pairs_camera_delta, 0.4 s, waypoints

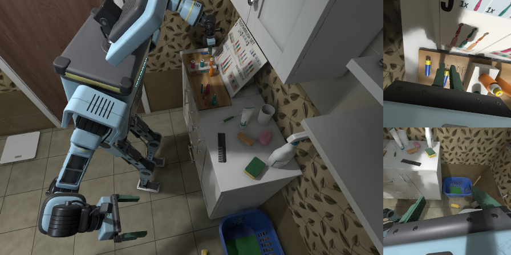R -171 285 671, 77 20 61, 35 65 -67, 110. L 127 -521 1430, 7 54 84, 15 83 -54, 13. Base. Camera 974, 1 -55 -84

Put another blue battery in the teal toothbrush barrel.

R: position x=+0 y=-1 z=+0 rotation rx=+0.0 ry=+0.0 rz=+0.0 | L: position x=-8 y=+3 z=-41 rotation rx=-0.8 ry=+29.0 rz=+3.3 grip=-13 | base forward=+0 left=+0 turn_left=+0.0
